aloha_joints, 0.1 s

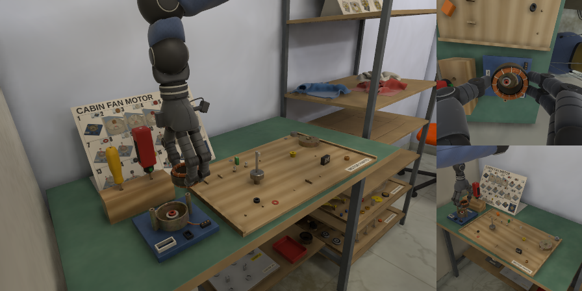R joints 92 16 -110 99 -71 0 -10, 712 32 148, -1 0 -100, -100 -3 1, 64, tips 0 -44 173, 15 43 175, -15 43 174. Torso joints 896. Base. Camera 193 267 445, 78 -50 -39, -56 -82 -7
[1.612, 0.283, -1.916, 1.725, -1.239, -0.004, -0.169, 0.42, 0.000, -0.044, 0.173, 0.015, 0.043, 0.175, -0.015, 0.043, 0.174, 0.896, 0.000, 0.000, 0.000]

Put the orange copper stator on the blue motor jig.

[1.597, 0.221, -1.922, 1.673, -1.224, -0.007, -0.156, 0.32, 0.000, -0.030, 0.169, 0.015, 0.032, 0.173, -0.015, 0.033, 0.173, 0.894, 0.000, 0.000, 0.000]
